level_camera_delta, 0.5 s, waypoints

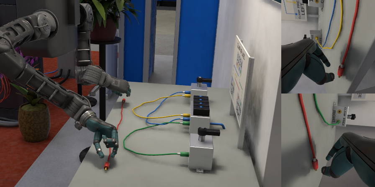R -94 624 1148, 12 56 -82, 99 -4 12, 10, tips 15 29 124, 15 64 125, 6 43 74, -10 40 66. L -63 624 1761, 21 64 74, -97 4 23, 9, tips 14 -30 124, 15 -65 126, 6 -43 74, -10 -40 66. Base. Camera 1518, 1 33 94, 100 -3 0

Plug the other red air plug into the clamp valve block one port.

R499531495500500500499t500500500i500500500m500500500r500500500 L498530504499501500499t500500500i500500500m500500499r500500500 B500500500
